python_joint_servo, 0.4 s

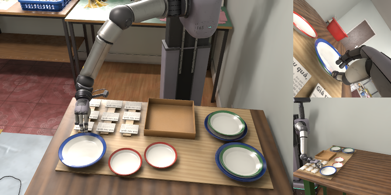R joints 107 50 -26 72 -58 60 33, 468 -557 58, 52 -7 -85, 85 -11 52, 15, tips 13 25 104, 20 53 105, 6 53 105, -8 34 55. Torso joints 742. Base. Camera 1228 -450 796, -77 13 -62, 16 99 1
arm.servo_j([1.862, 0.877, -0.450, 1.261, -1.010, 1.055, 0.584])
arm.gripper.move(0.015)
arm.move_thumb(0.013, 0.025, 0.104)
arm.move_index(0.020, 0.053, 0.105)
arm.move_middle(0.006, 0.053, 0.105)
arm.move_ring(-0.008, 0.034, 0.055)
torso.move(0.742)
base.move(0.000, 0.000, 0.000)

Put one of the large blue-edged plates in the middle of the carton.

arm.servo_j([1.736, 0.878, -0.355, 1.164, -0.992, 1.027, 0.601])
arm.gripper.move(0.010)
arm.move_thumb(0.013, 0.028, 0.104)
arm.move_index(0.020, 0.050, 0.105)
arm.move_middle(0.005, 0.049, 0.105)
